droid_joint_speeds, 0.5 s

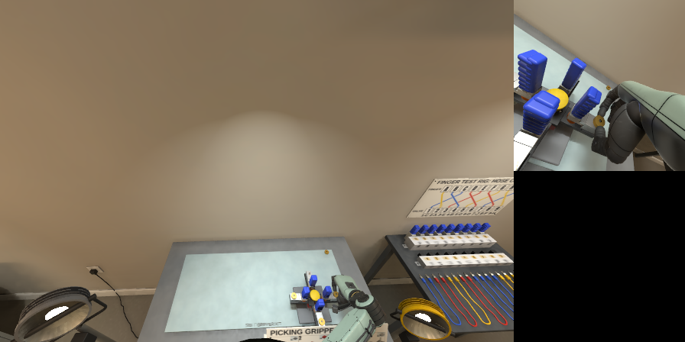R joints 52 10 76 31 -64 -58, 482 -336 110, 0 0 -100, 100 -2 0, 8, tips 18 37 129, 26 74 131, 8 54 89, -13 49 79. Torso joints 835. Base. Camera 117 5 1071, 80 5 -60, 7 -100 0

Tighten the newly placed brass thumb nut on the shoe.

[0.00, 0.00, 0.00, 0.00, 0.00, 0.00, 0.89, 0.001, -0.014, 0.002, -0.002, 0.019, 0.002, 0.000, 0.000, 0.000, 0.000, 0.000, 0.000, 0.000, 0.000, 0.000, 0.000]
